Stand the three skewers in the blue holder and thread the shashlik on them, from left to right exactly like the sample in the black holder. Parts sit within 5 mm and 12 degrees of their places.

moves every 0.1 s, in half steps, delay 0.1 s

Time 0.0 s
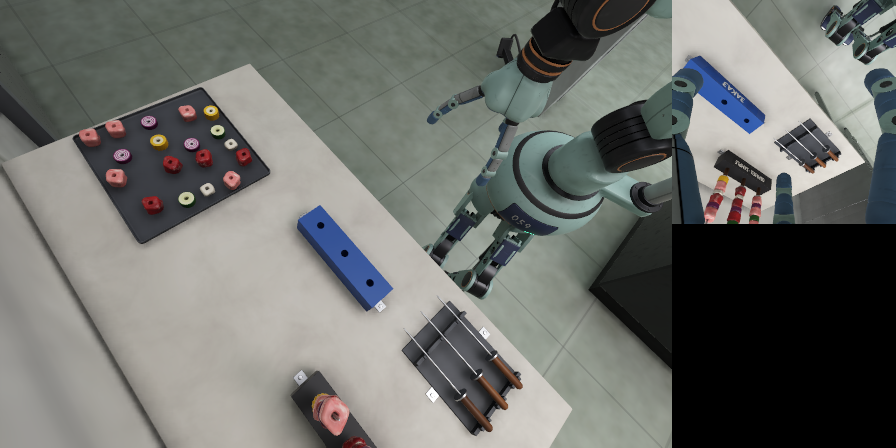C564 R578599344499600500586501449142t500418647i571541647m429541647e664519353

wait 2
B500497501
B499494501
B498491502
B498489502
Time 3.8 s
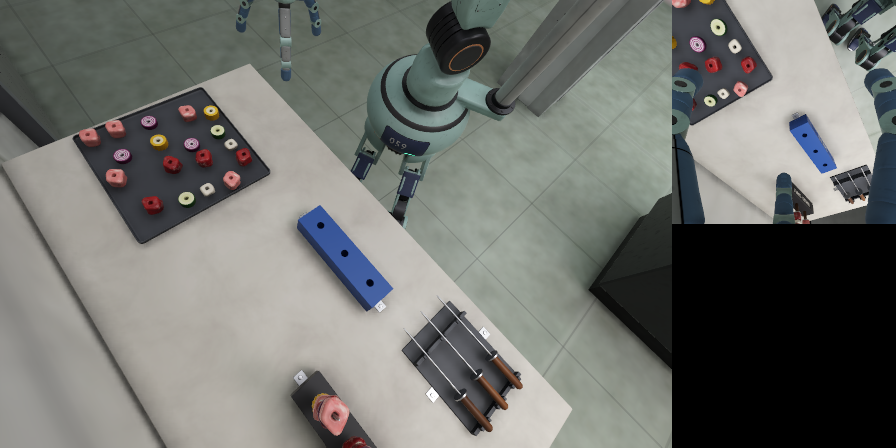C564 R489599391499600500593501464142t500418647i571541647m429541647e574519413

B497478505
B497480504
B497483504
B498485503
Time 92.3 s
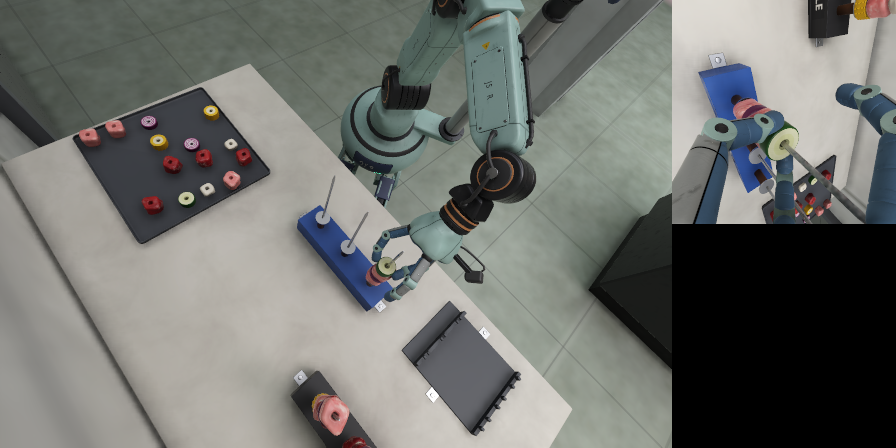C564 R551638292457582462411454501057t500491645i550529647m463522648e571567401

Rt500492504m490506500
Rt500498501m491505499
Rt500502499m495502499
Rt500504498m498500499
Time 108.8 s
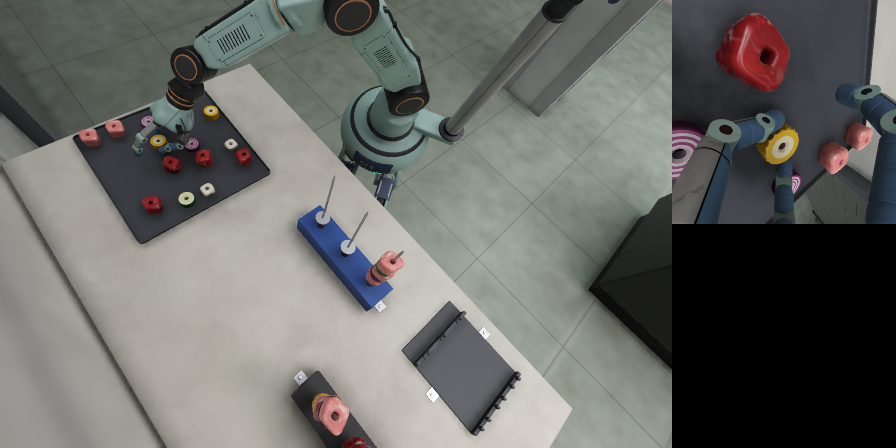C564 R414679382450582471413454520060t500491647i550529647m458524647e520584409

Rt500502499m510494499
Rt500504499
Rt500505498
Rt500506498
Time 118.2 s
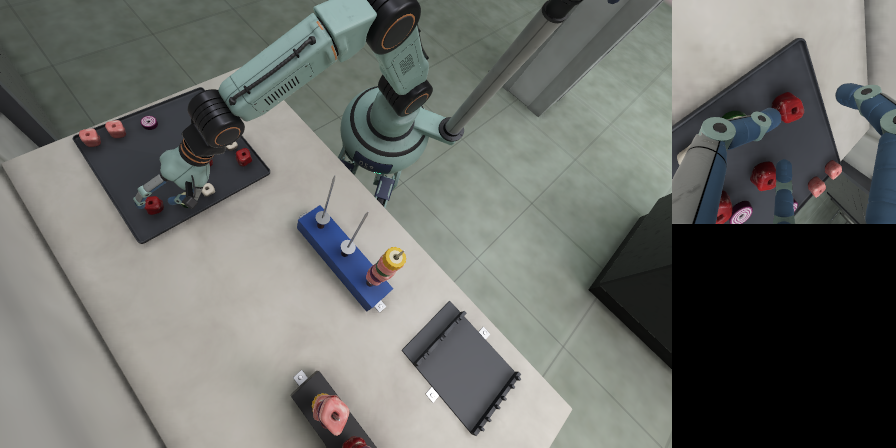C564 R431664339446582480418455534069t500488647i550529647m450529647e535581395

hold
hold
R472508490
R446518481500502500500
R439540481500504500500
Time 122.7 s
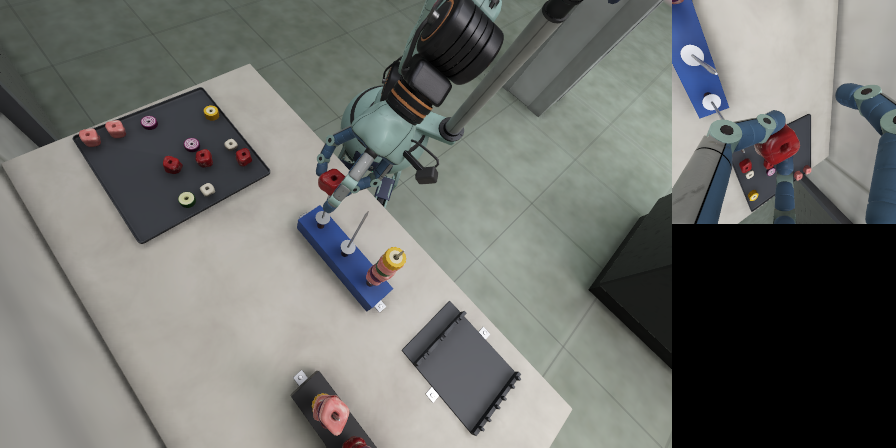C564 R522606317456581462411454503057t500493646i550529647m462523647e572561424

R560506486
R530504494
R509502499
hold
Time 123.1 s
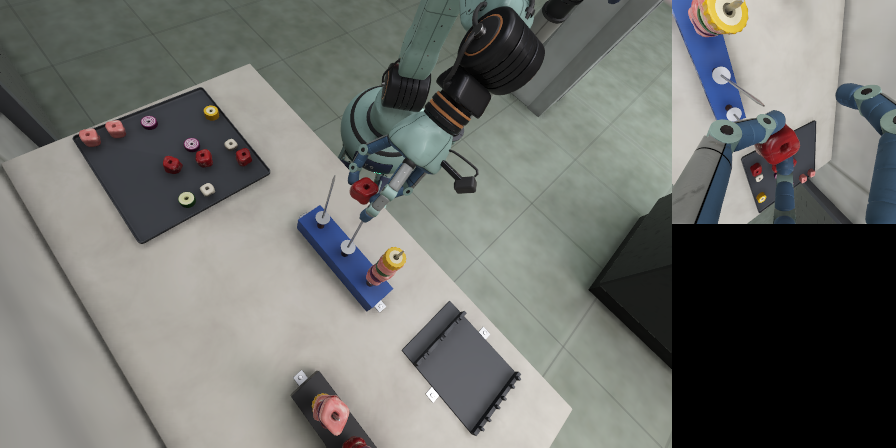C564 R533606315457581461411454502057t500493646i550529647m462523647e570561425

hold
R512504478
R521510459
R515520466
R506530484
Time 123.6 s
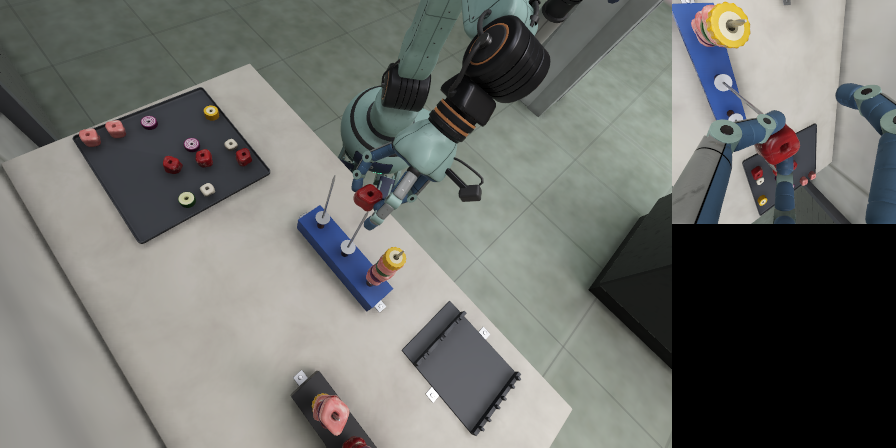C564 R536608311457582461411454502057t500493646i550529647m462523647e570562421

R501544497
R500560500
R500578500
R500594500
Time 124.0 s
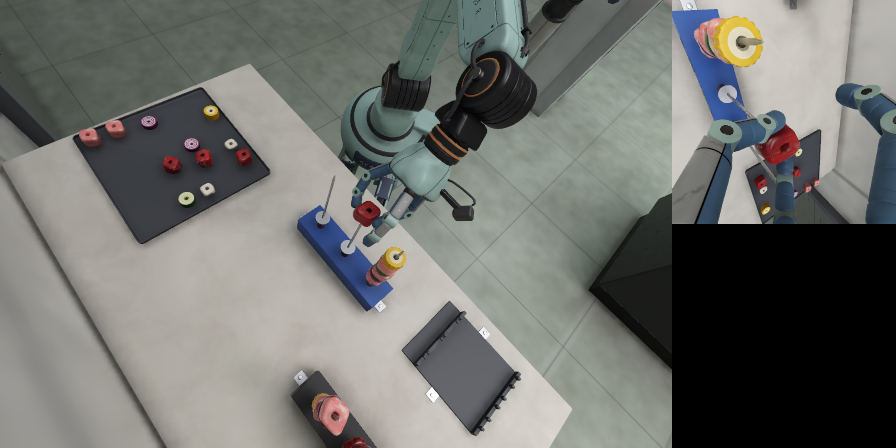C564 R536617308457582461411454502057t500493646i550529647m462523647e570562420

R500600500
R500600500
R500596500
R500588500
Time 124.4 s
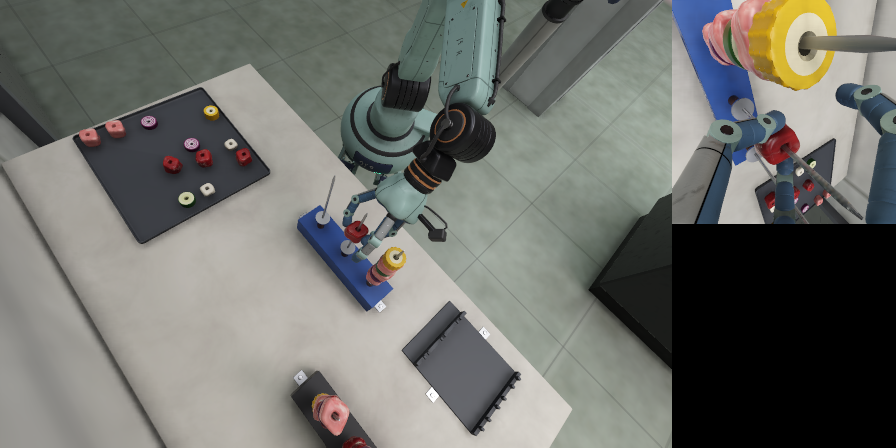C564 R536638308457582461411454502057t500493646i550529647m462523647e569563416

R500566500
R501542502
R501520502
hold
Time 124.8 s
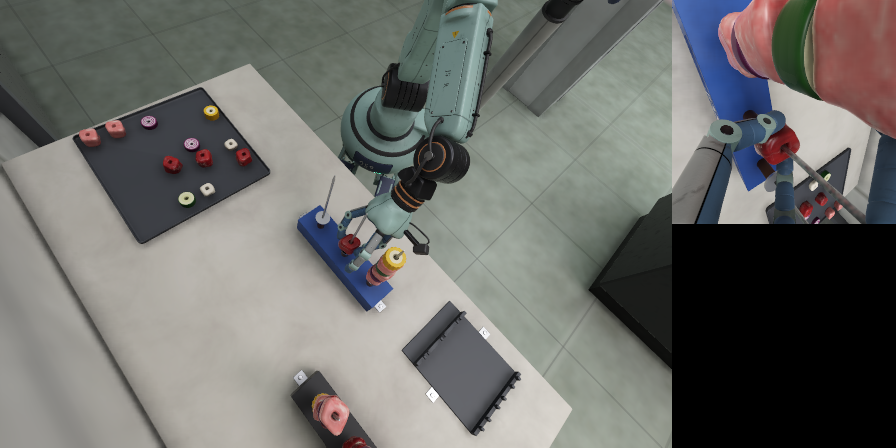C564 R536653308458582461411455502057t500493646i550529647m462523647e569564411

hold
hold
hold
Rt500495500m491505500
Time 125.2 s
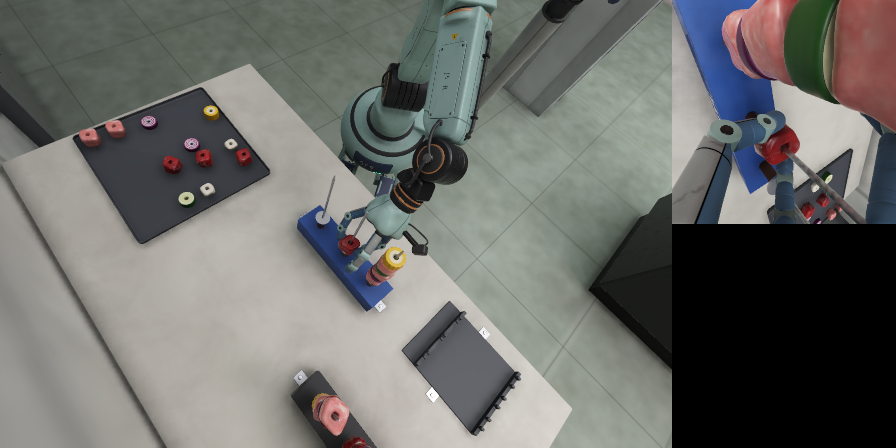C564 R536654308458582461411455502057t500493646i550529647m462523647e569564411

Rt500494499m490506500
Rm490506500
Rt500497500m493504499
Rt500500501m498500499
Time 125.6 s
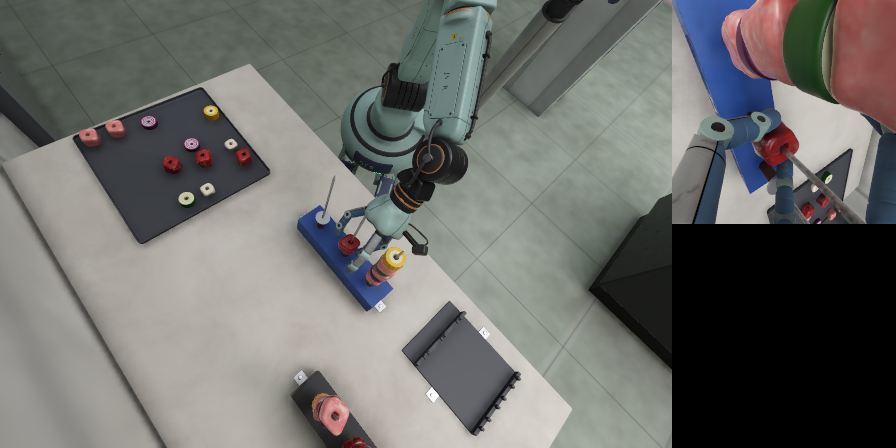C564 R536654308458582461411455502067t500488645i550529647m454528647e569564411

Rt500501501m501499499
Rm502498500
Rt500501500
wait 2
R518492517
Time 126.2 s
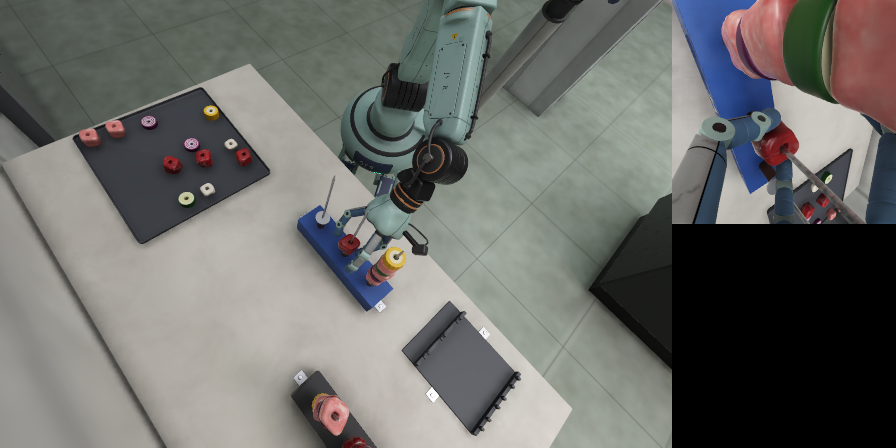C564 R536654308458582461411455502067t500488646i550529647m453527647e569564411

R537476533
R541438535
R534402530
R528378524
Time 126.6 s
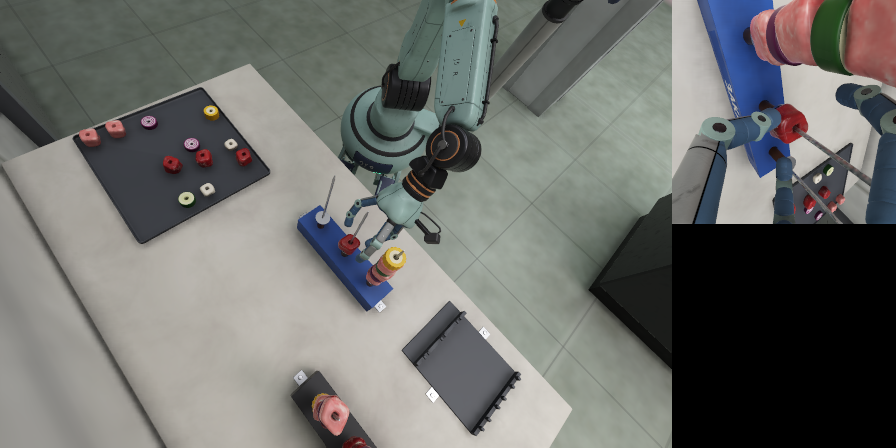C564 R542647314457582461411454502066t500488646i550529647m453527647e569562418

R524370525502500499500
R509374528505500497500
R486382533507498493500
R442412543513496487500
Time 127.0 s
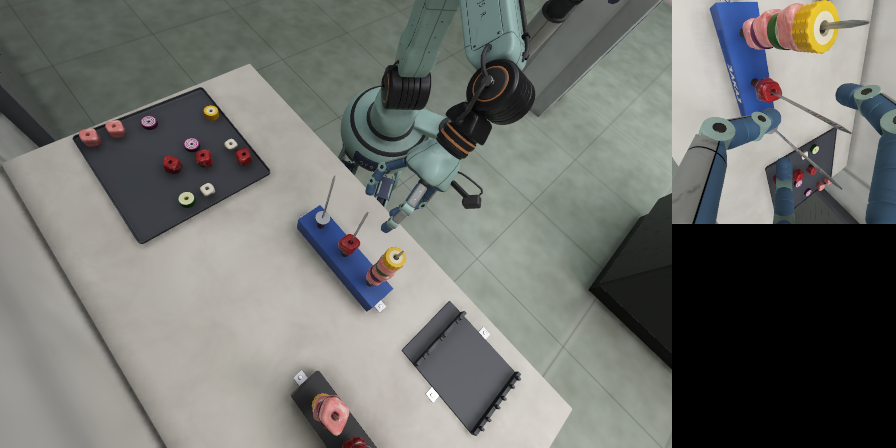C564 R547621320458582462411455501066t500488646i550529647m453527647e569561430

R404448550518494481500
R382474550519492478500
R376494549517492479500
R378516548513494484500
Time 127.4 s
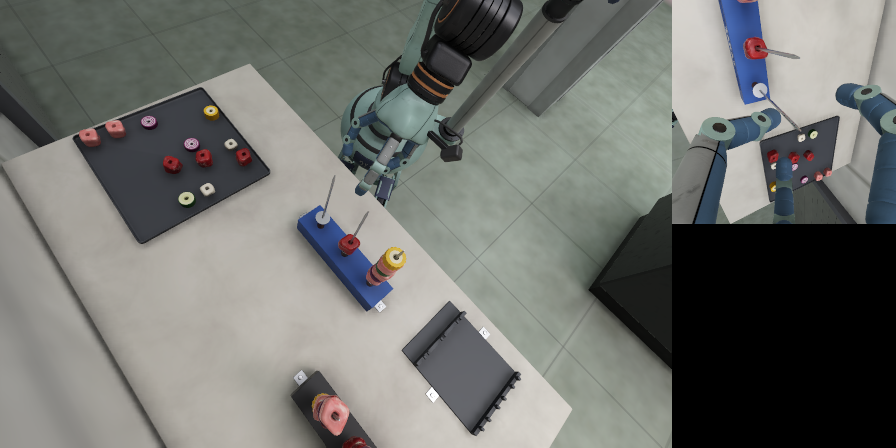C564 R529608330471591470406468493066t500488646i550529647m453527647e574560431

R381538548509496492500
R388560548503498498500
R399576546498500504500
R408588542494502509500
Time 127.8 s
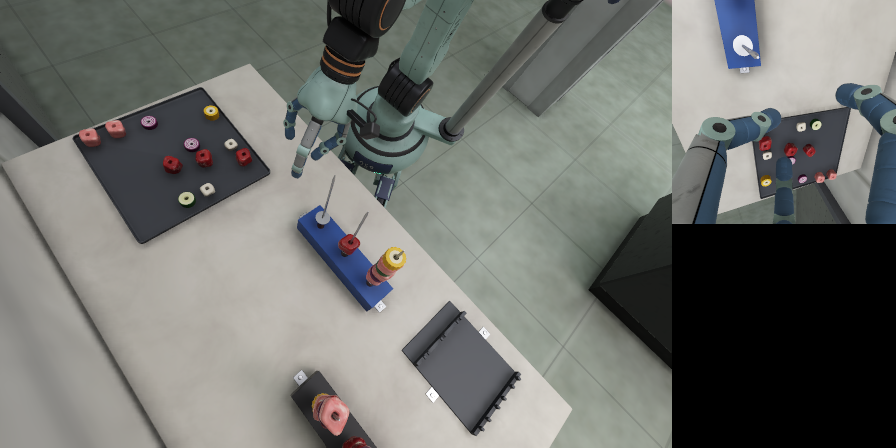C564 R504615340480595475404477488066t500488646i550529647m453527647e574562421

R415598538491502511500
R419602537490502514500
R421604536488502515500
R421606536488502515500
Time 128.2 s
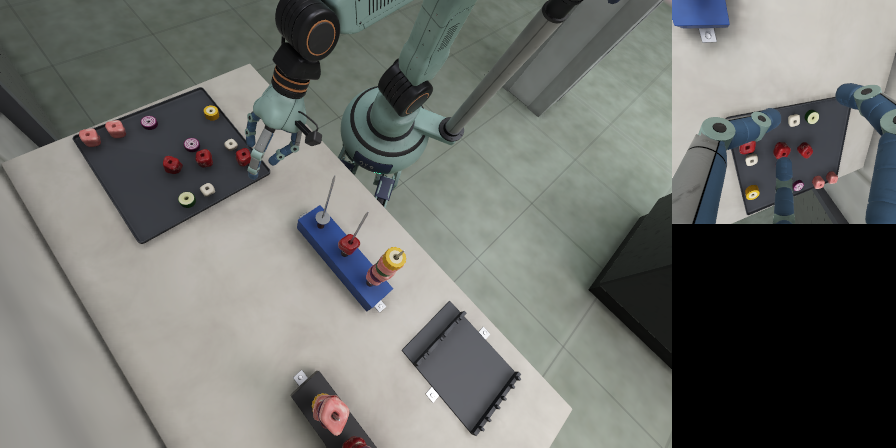C564 R484635349474592469405470490066t500488646i550529647m453527647e571562417

R421606536488504515500
R427600532487504513500
R435590529489502512500
R449570524492502510500
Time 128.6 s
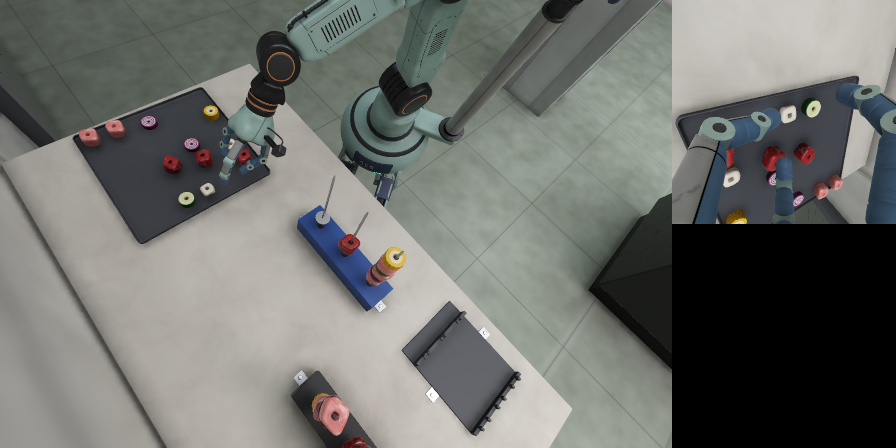C564 R467656356465585462408461495066t500488646i550529647m453527647e561565412

R466548518496502508500
R484524508
hold
R502502499
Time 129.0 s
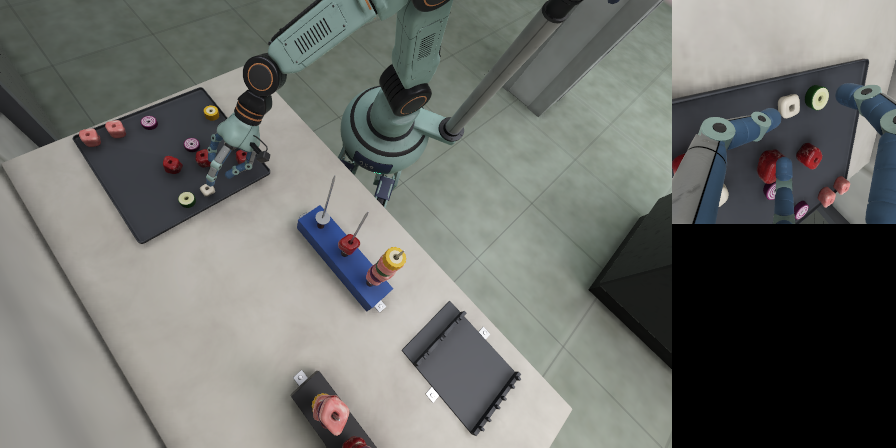C564 R459667360460582459410456498066t500488646i550529647m453527647e553568409

hold
R497502495
R479508480
R461518463500498500500
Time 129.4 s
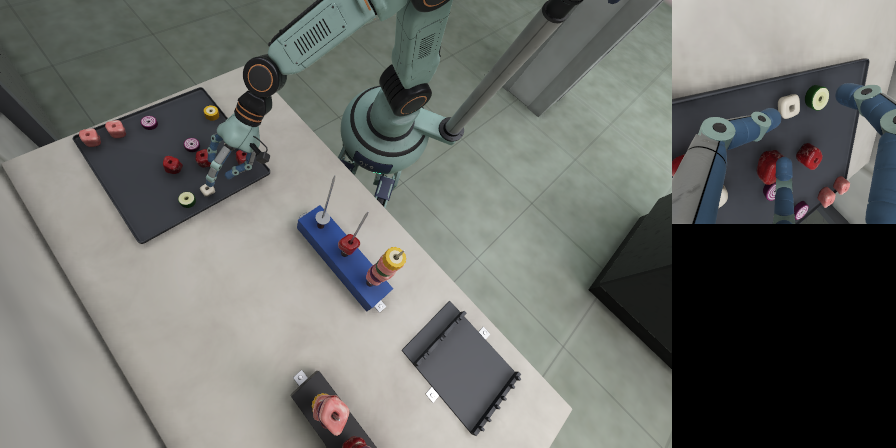C564 R458667360460582459410456498066t500488646i550529647m453527647e552568409

R457536461
R464550468
R481548482
R494538494
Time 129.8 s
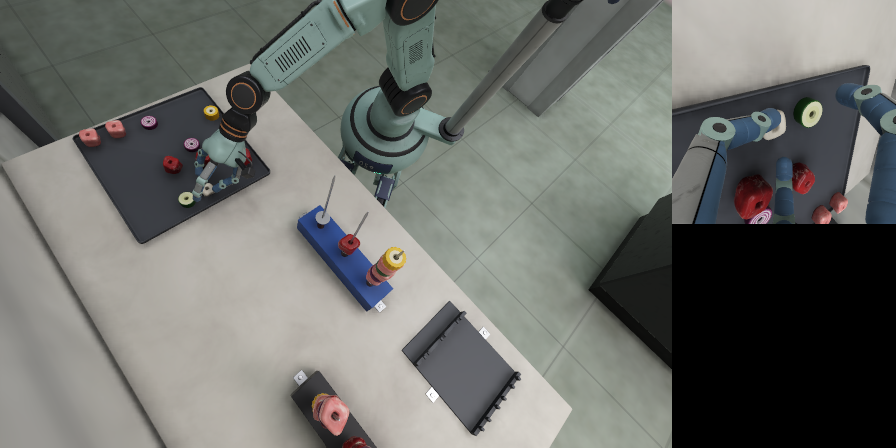C564 R450674352461582459410456497066t500488646i550529647m453527647e542573404

R500520500
hold
Rm499499500
R500502500t500500501m498498500
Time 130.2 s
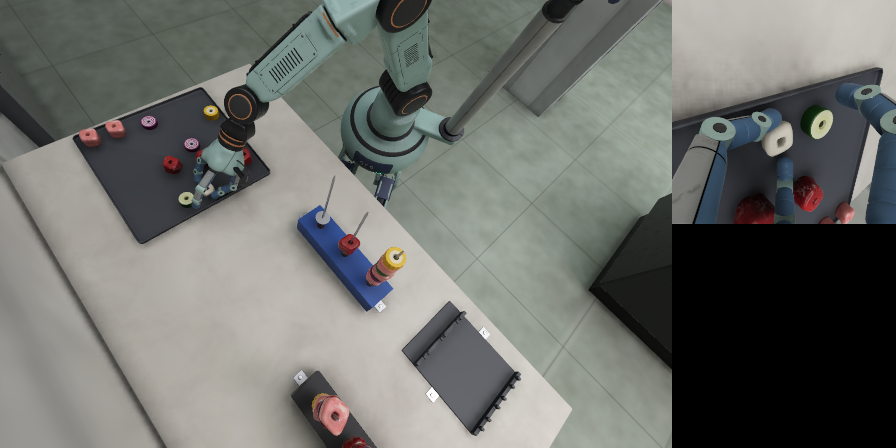C564 R450679351460582459411455497066t500489646i550529647m454528647e539575402

Rt500505501m508493500
Rt500507500
Rt500507499
Rt500502500
Rt500498500
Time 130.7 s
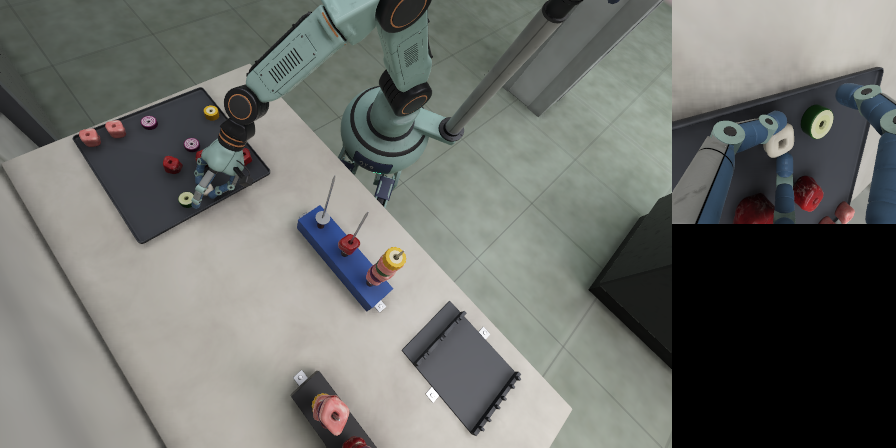C564 R449679352460582459411455497056t500495646i550529647m461524647e539575402

Rt500496500
hold
Rm502497500
Rm504496500
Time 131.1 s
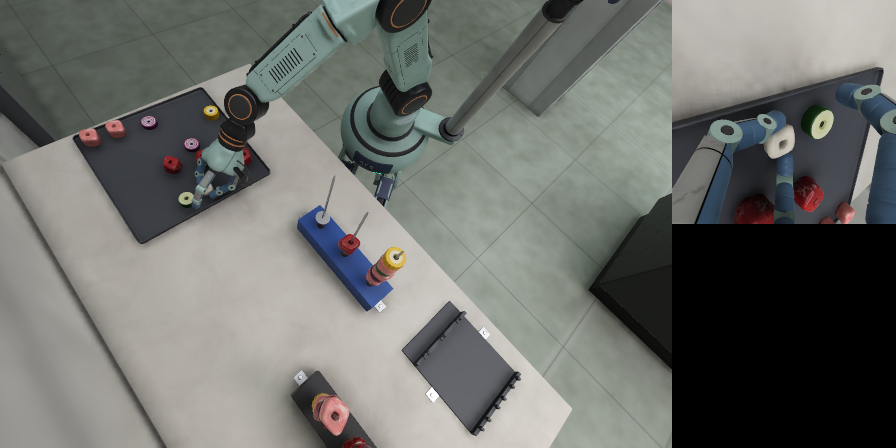C564 R450679352460582459411455497057t500492646i550529647m462523647e539575402

Rm504496500
Rm504496500
Rm504496499
Rm505496499
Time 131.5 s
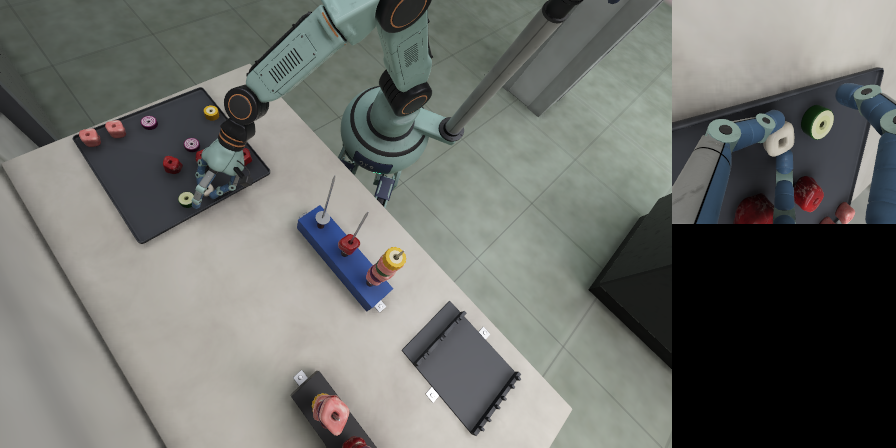C564 R450679352460582459411455497055t500492646i550529647m465521647e539575402

Rt500501501m505495499
Rm506496501
Rm504497501
Rt500502499
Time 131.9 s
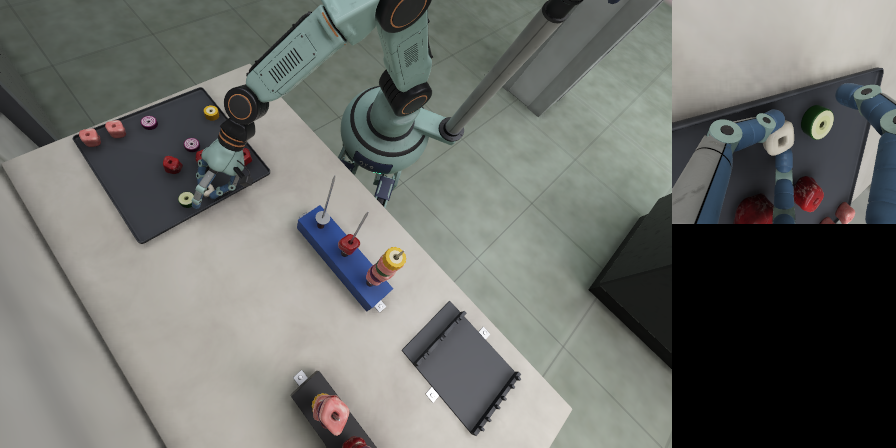C564 R450679351461582459410456497053t500492647i550529647m467519647e539575402

Rt500502498
hold
Rt500501498
Rt500501498
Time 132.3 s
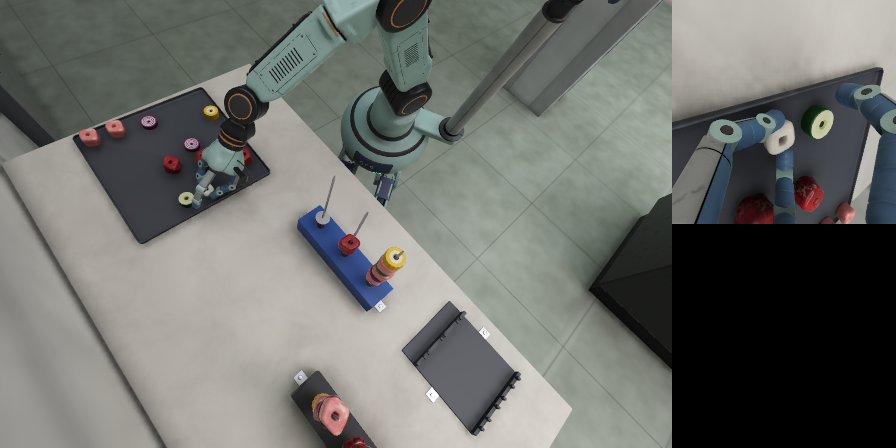C564 R450679352460582459411455497053t500492647i550529647m468520648e539575402

hold
hold
hold
R500474500t500501502
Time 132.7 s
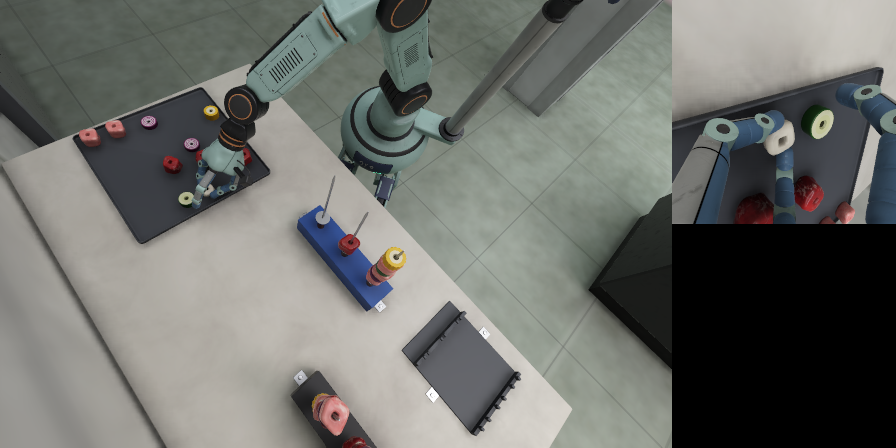C564 R450679352460582459411455497053t500491645i550529647m468519648e539575402

R503442498t500505501
R521412491501502502500t500507500
R542394479501504502500
R559392470499506503500t500504497
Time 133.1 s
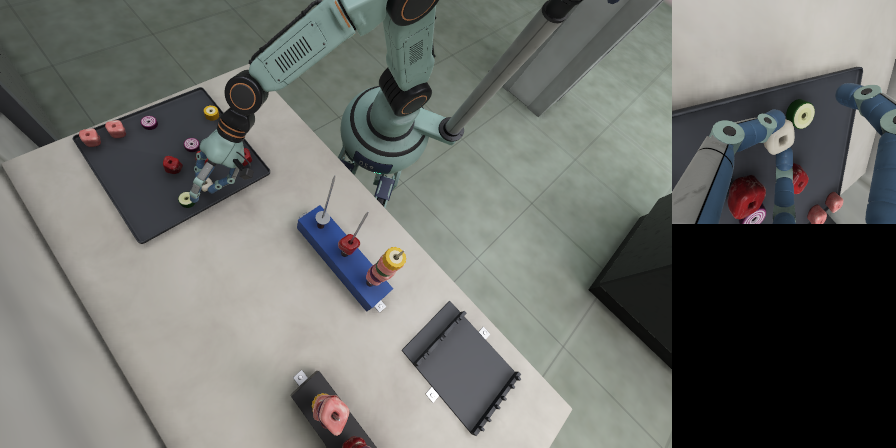C564 R451668351460582459411455498052t500493648i550529647m467519648e546571405

R572394467501506504500t500500497
R578396462501508504500t500496498
R578396462499508503500t500496498
R578396462499508503500
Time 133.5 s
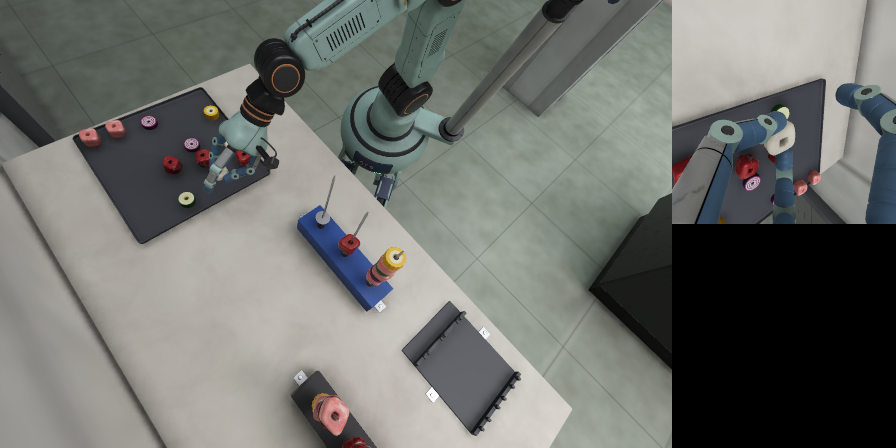C564 R466645344455580461412452502053t500493646i550529647m467519648e563564412

R578396462501508502500
R581400463501506502500t500505501
R586404459501504502500t500506500
R595416458t500507500m504497500
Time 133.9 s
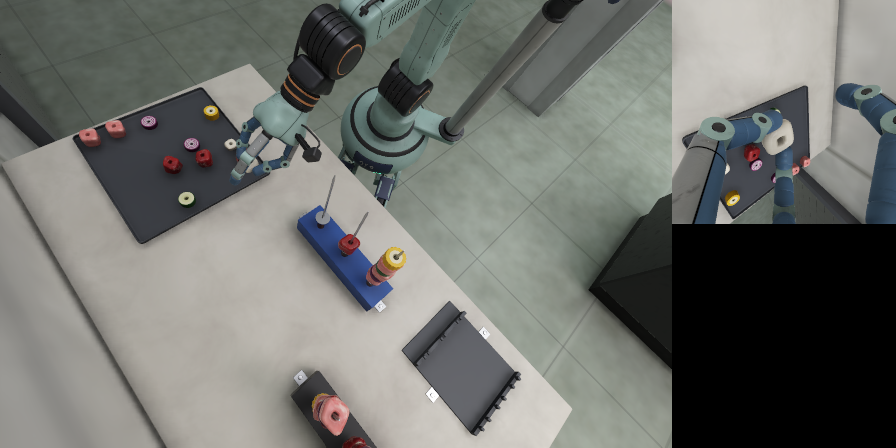C564 R484622335452579463414450506053t500490645i550529647m468519648e574562421

R604430457499498496500t500507499
R614458455500492493500t500505500
R620484453499488491500t500502500
R616502454499490491500
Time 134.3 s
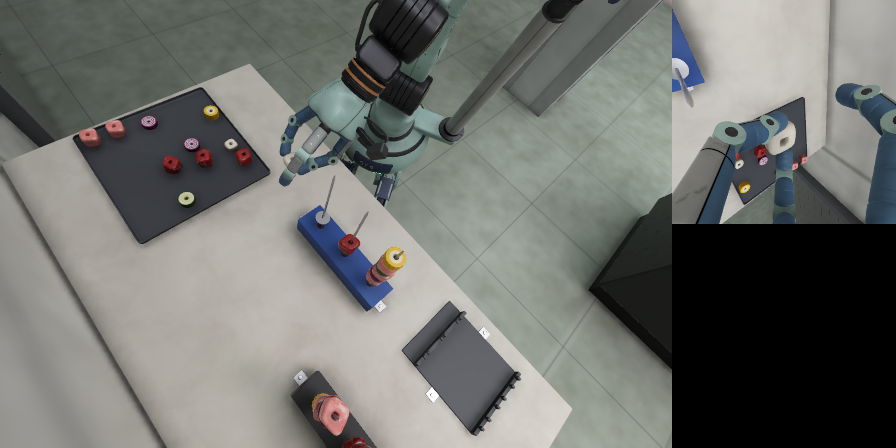C564 R506607327453580463413451505052t500495647i550529647m466520649e575561427

R605512459500494493500
R582514464
R555512475
R528508488
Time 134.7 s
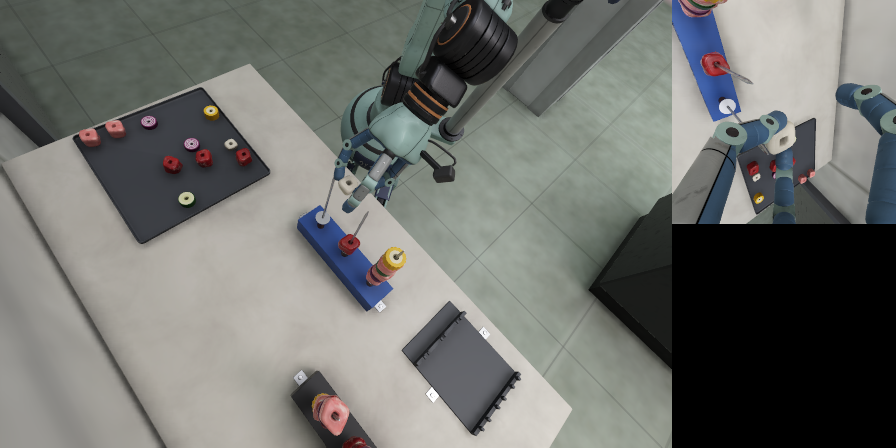C564 R528608318458582460411455502052t500494647i550529647m466520649e572561428

R509504496
hold
hold
R511502481500498500500
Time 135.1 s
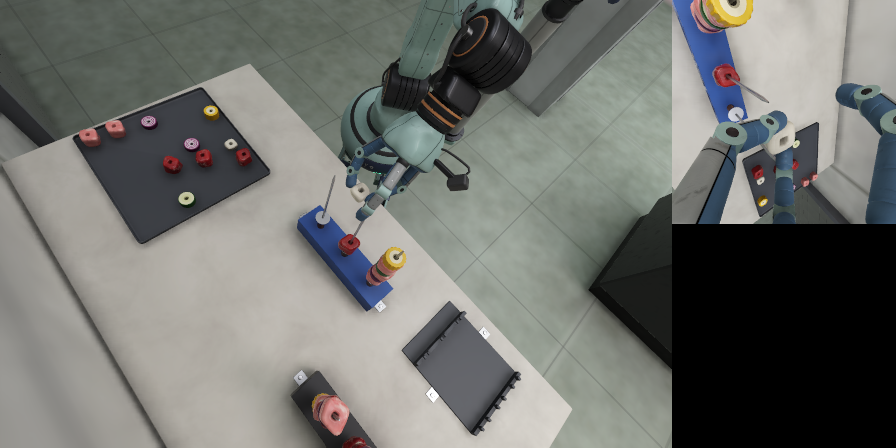C564 R532609316459582460411455501052t500494647i550529647m466520649e571561427

R523506466
R523516466
R514522478
R506530491
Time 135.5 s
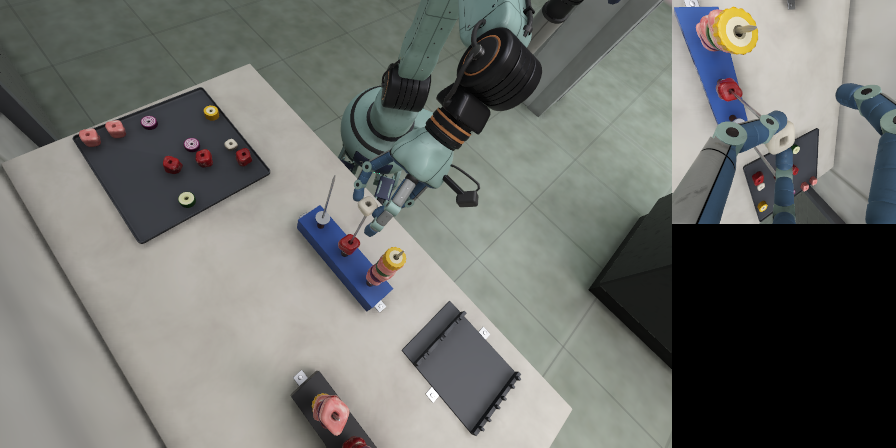C564 R536611310459582460411455501052t500494647i550529647m466520649e570561423

R501542497
R500560500
R500578500
R500590500
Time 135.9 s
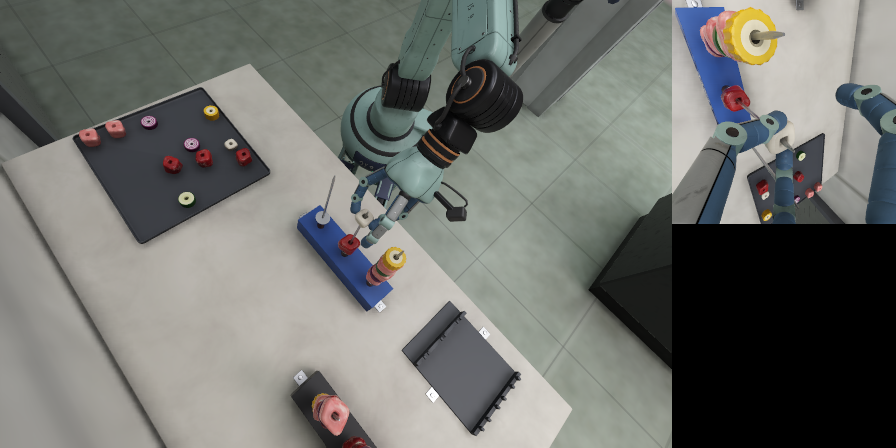C564 R537622310459582460411455500052t500494647i550529647m466520649e570562421

R500592500
R500586500
R500580500
R498558501
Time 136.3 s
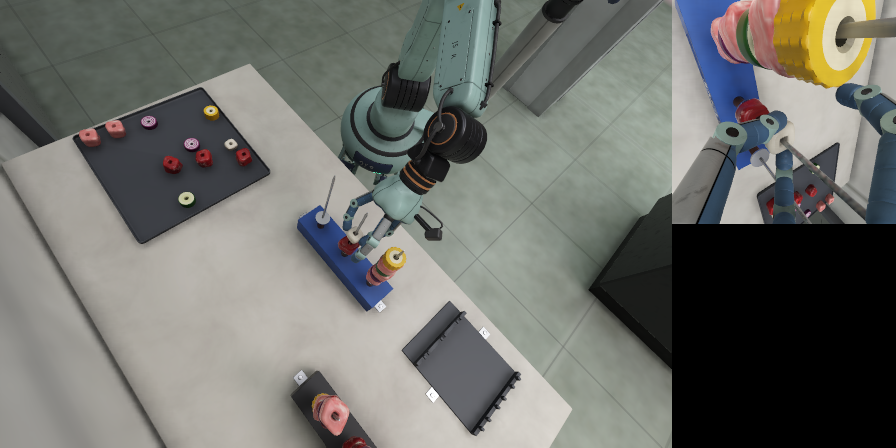C564 R537641309459582460410455500052t500494647i550529647m466520649e570562418

R499538503
R501518502
hold
hold
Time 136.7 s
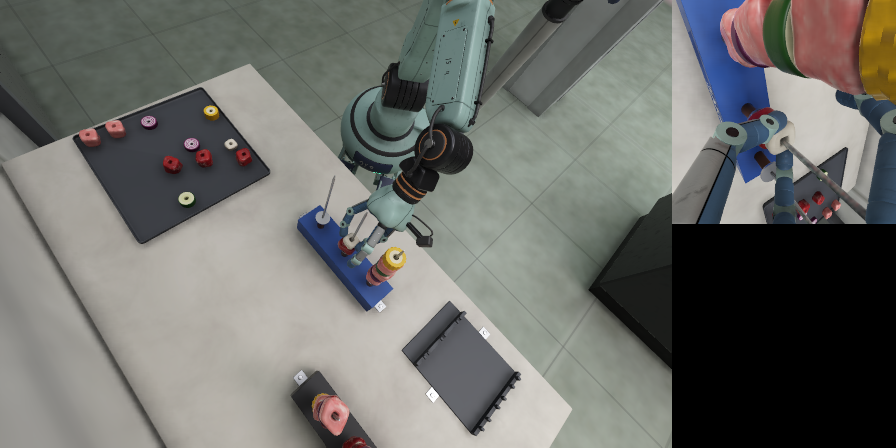C564 R537648310459582460410455500052t500494647i550529647m467520649e569563415

hold
Rt500494500m489506501
hold
Rm489506501
Rm493504499
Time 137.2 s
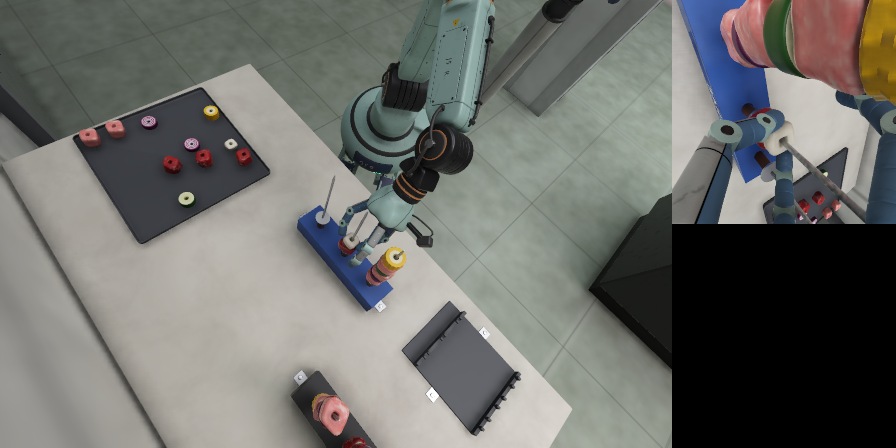C564 R537648310459582460410456500060t500490647i550529647m460524650e569563415

Rm496502498
Rm496502498
Rm496502498
Rt500500499
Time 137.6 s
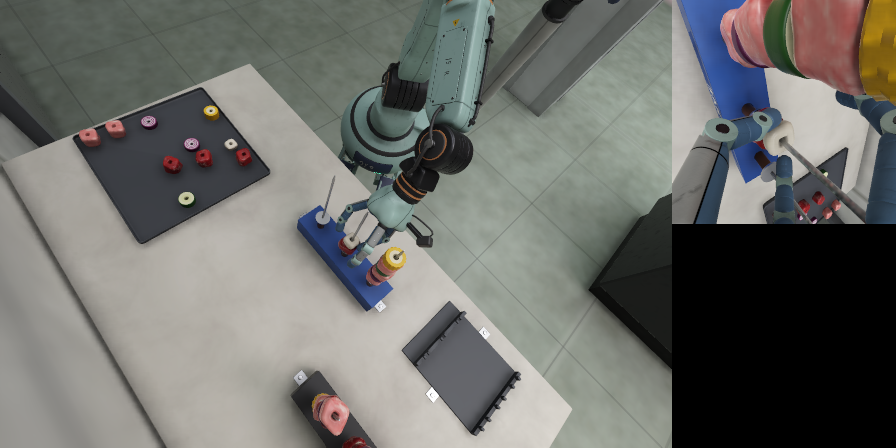C564 R537648310459582460410456500066t500488647i550529647m453527649e569563415

hold
Rm499500499
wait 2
R518492519
R537476538
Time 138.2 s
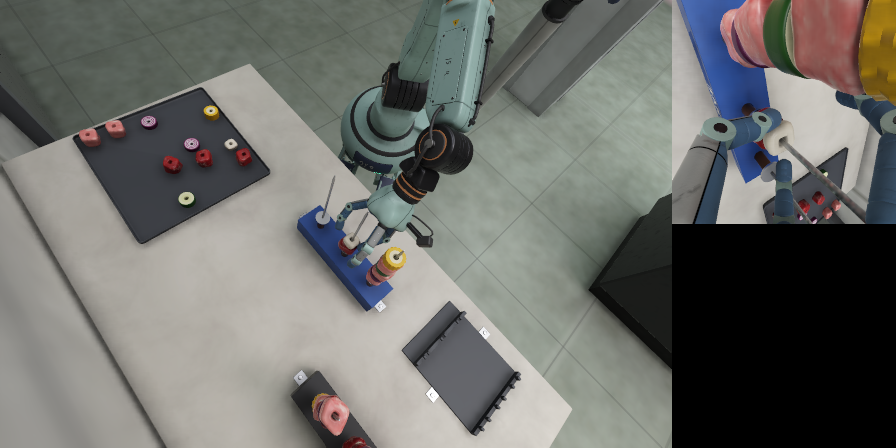C564 R537648310459582460410456500068t500489646i550529647m450529647e569563415

R542434542
R535398534
R530376530503500501500
R522372533506498501500
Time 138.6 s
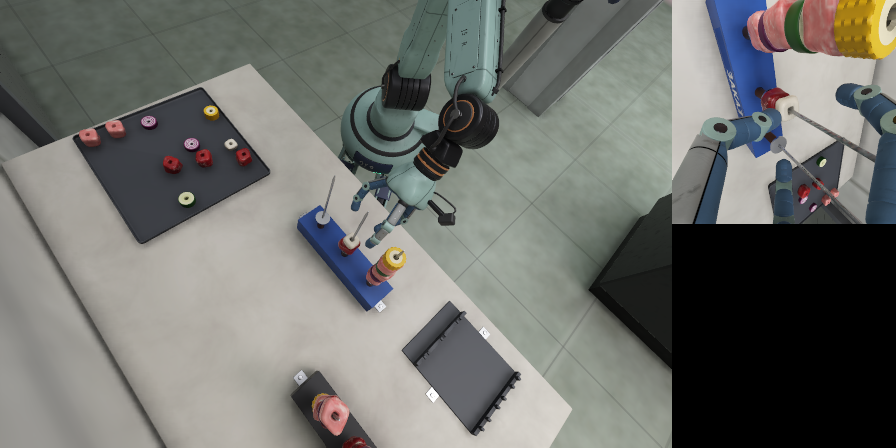C564 R544635317459582459411455501068t500489646i550529647m450529647e569561427

R495382539519490504500
R463400546536482507500
R436428545546476508500
R421454543549472508500
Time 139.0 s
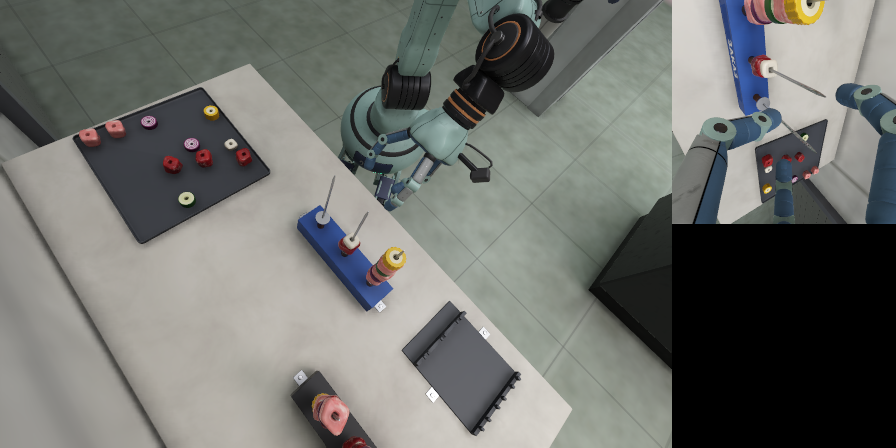C564 R543611326459585468412453488068t500489646i550529647m450529647e569561433

R406466539548470504500
R390470537547468498500
R375476533544468490500
R366484530538470484500
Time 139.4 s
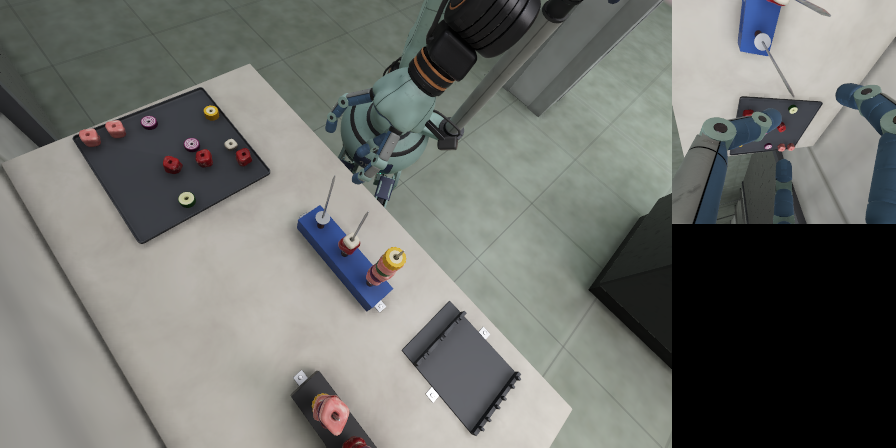C564 R523602336461592490420461454068t500489646i550529647m450529647e572561424

R363502536528470481500
R368522547516470480500
R379542559501470483500
R391560568489472483500
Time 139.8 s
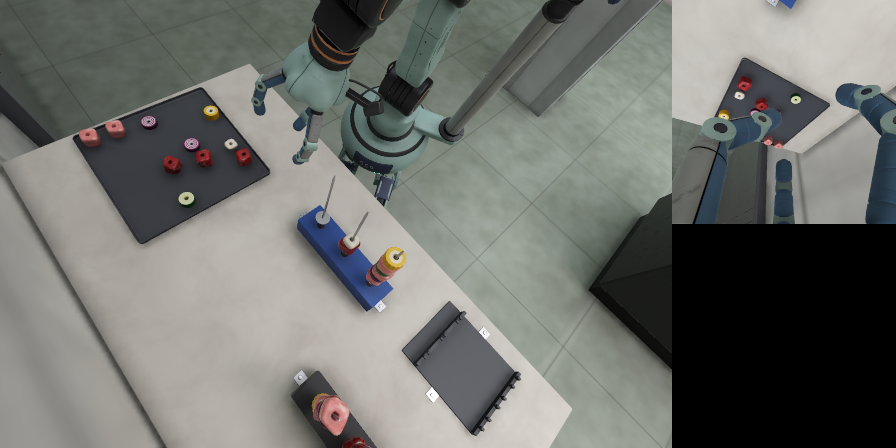C564 R496603344475597502430483431068t500489646i550529647m450529647e563565409

R406572575480474484500
R414580577474476486500
R419584581471478488500
R419586581469478489500
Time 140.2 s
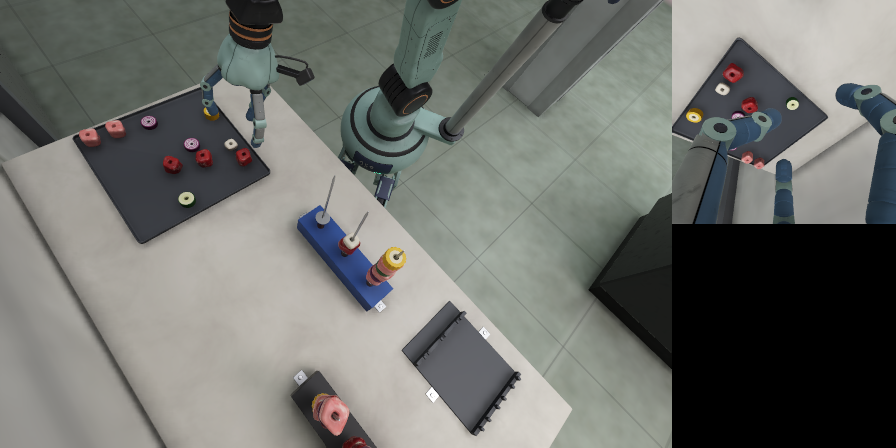C564 R475618359489598485443482420068t500489646i550529647m450529647e557566410

R419588581468478488500
R422588578469478487500
R422590578469478487500
R426590576471478488500
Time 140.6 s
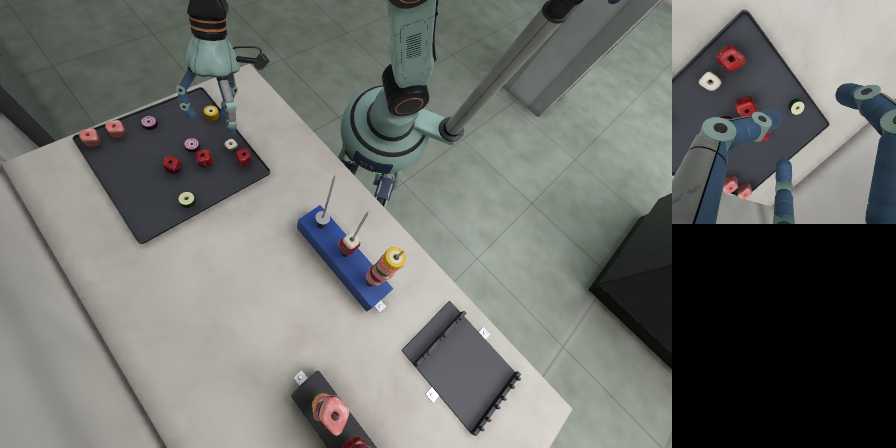C564 R458636376503593462454468417068t500489646i550529647m450529647e541570413

R435594565474482491500
R451598549480486492500
R473580528489492495500
R489558509
